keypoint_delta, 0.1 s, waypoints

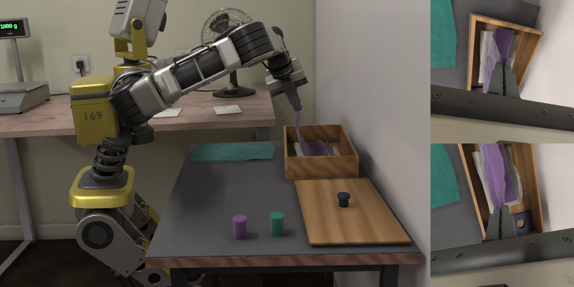R 228 304 1328, 37 88 29, 93 -34 -12, 2. L 246 305 1476, 34 94 -4, 93 -35 -12, 2. Base. Camera 491, -2 29 96, 100 7 0

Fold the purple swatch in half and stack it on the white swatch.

R545443494506498500514493499 L546443494505496500514495499 B500500500
